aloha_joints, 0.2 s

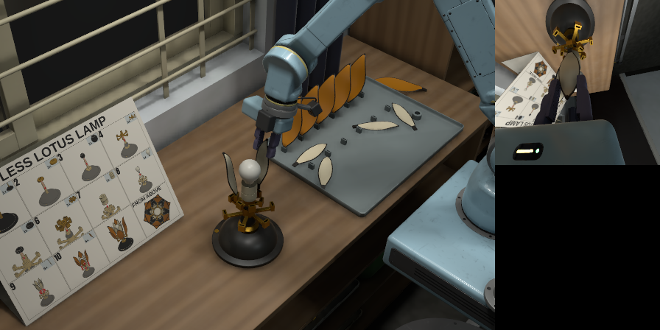R joints -20 28 12 116 6 35 -80, 449 263 253, -1 25 -97, -100 4 2, 26. Torso joints 532. Base. Camera -202 1042 1139, 50 -55 -67, -73 -69 2
[-0.343, 0.497, 0.202, 2.024, 0.112, 0.610, -1.393, 0.36, 0.532, 0.000, 0.000, 0.000]

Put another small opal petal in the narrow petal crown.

[-0.336, 0.506, 0.207, 2.026, 0.118, 0.599, -1.398, 0.00, 0.532, 0.000, 0.000, 0.000]
